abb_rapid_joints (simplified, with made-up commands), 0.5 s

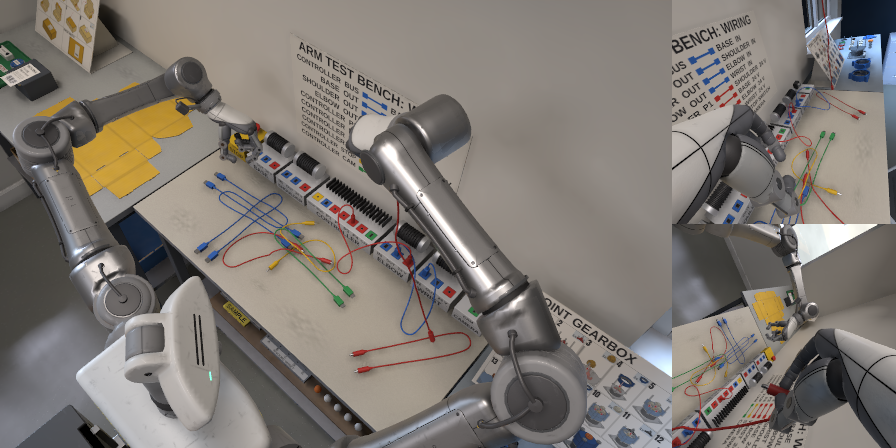R joints 125 58 -68 99 129 -64 -33, 534 14 1393, 46 10 -88, -22 97 0, 0, tips 18 40 122, 19 61 124, 7 48 68, -11 46 60. L joints 93 99 -98 87 -31 71 132, 522 420 1122, -25 -23 -94, -68 74 0, 10, tips 17 -32 122, 18 -70 123, 7 -47 80, -11 -43 71. Torso joints 679. Base. Camera 6 -366 2058, 45 41 -79, 68 -74 0
T_ROB_R: MoveAbsJ [125.4,58.3,-67.7,99.1,128.5,-64.1,-32.7], v10, fine, tool0;
T_ROB_R: g_MoveTo 0.0;
T_ROB_R: Set_thumb [17.9,39.7,121.7];
T_ROB_R: Set_index [18.8,61.5,123.8];
T_ROB_R: Set_middle [6.9,48.4,67.8];
T_ROB_R: Set_ring [-10.8,46.4,59.7];
T_ROB_L: MoveAbsJ [92.5,99.5,-98.4,87.1,-31.4,70.9,132.5], v10, fine, tool0;
T_ROB_L: g_MoveTo 9.6;
T_ROB_L: Set_thumb [16.7,-32.5,121.8];
T_ROB_L: Set_index [18.0,-69.7,123.1];
T_ROB_L: Set_middle [6.9,-46.8,79.9];
T_ROB_L: Set_ring [-11.1,-43.3,71.3];
Set_torso [679.2];
Set_base [0.0,0.0,0.0];

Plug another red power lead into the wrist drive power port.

T_ROB_R: MoveAbsJ [125.4,58.3,-67.8,99.1,128.5,-64.2,-32.7], v10, fine, tool0;
T_ROB_R: Set_thumb [16.9,54.7,114.7];
T_ROB_R: Set_index [21.9,47.9,117.1];
T_ROB_R: Set_middle [6.9,48.3,67.9];
T_ROB_R: Set_ring [-10.8,46.3,59.7];
T_ROB_L: MoveAbsJ [92.5,99.5,-98.4,87.1,-31.4,70.8,132.5], v10, fine, tool0;
T_ROB_L: g_MoveTo 10.0;
T_ROB_L: Set_thumb [17.0,-32.4,121.8];
T_ROB_L: Set_index [18.0,-69.3,123.1];
T_ROB_L: Set_middle [6.8,-46.7,79.3];
T_ROB_L: Set_ring [-11.1,-43.3,71.4];
Set_base [0.0,0.2,0.0];
